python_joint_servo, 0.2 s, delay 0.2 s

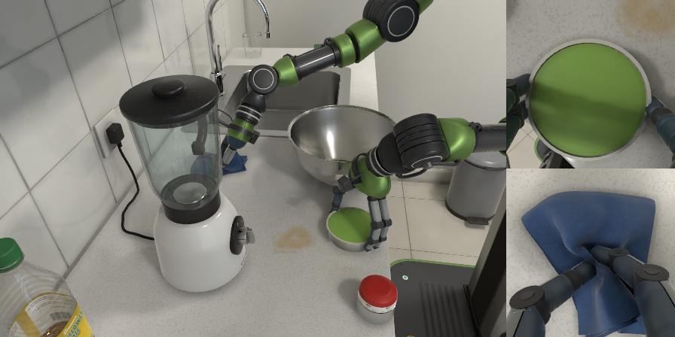R joints -27 42 36 38 -44 79, 725 130 189, 51 1 -86, 11 -99 5, 1, tips 0 -2 143, 12 8 149, -12 24 143. L joints 28 -22 122 36 -76 97, 389 325 197, 21 19 -96, 67 -74 0, 97, tips 0 57 146, 12 -58 147, -12 -56 147. Torso joints 749. Camera 422 945 784, 21 -78 -58, -97 -21 -7
right.servo_j([-0.476, 0.732, 0.620, 0.661, -0.769, 1.383])
right.gripper.move(0.001)
right.move_thumb(0.000, -0.002, 0.143)
right.move_index(0.012, 0.008, 0.149)
right.move_middle(-0.012, 0.024, 0.143)
left.servo_j([0.487, -0.377, 2.126, 0.623, -1.334, 1.695])
left.gripper.move(0.097)
left.move_thumb(0.000, 0.057, 0.146)
left.move_index(0.012, -0.058, 0.147)
left.move_middle(-0.012, -0.056, 0.147)
torso.move(0.749)

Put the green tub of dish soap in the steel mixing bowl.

right.servo_j([-0.481, 0.630, 0.972, 0.544, -0.973, 1.573])
right.gripper.move(0.000)
right.move_thumb(0.000, 0.022, 0.129)
right.move_index(0.012, -0.021, 0.133)
right.move_middle(-0.012, 0.018, 0.143)
left.servo_j([0.489, -0.349, 2.293, 0.607, -1.493, 1.806])
left.gripper.move(0.082)
left.move_thumb(0.000, 0.028, 0.145)
left.move_index(0.012, -0.028, 0.147)
left.move_middle(-0.012, -0.029, 0.147)
